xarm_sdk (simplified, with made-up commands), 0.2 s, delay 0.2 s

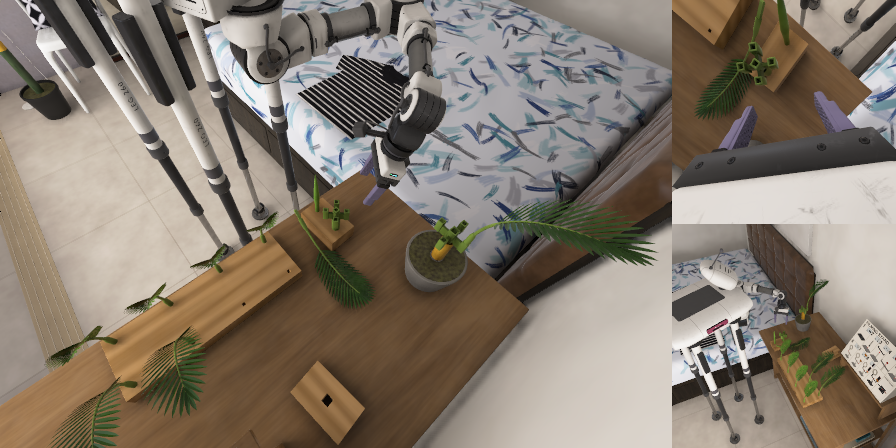R 559 -63 179, -30 -20 -93, -54 84 -1, 80. Base. Camera 719 -505 754, -25 46 -85, 86 50 2
arm.set_servo_cartesian([558.7, -62.6, 179.2, -179.5, -21.0, -147.6])
arm.set_gripper_position(621)
base.move(0.0, 0.0, 0.0)

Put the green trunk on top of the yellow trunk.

arm.set_servo_cartesian([528.8, -124.4, 171.3, -179.7, -14.9, -152.0])
base.move(0.1, -0.2, 0.0)
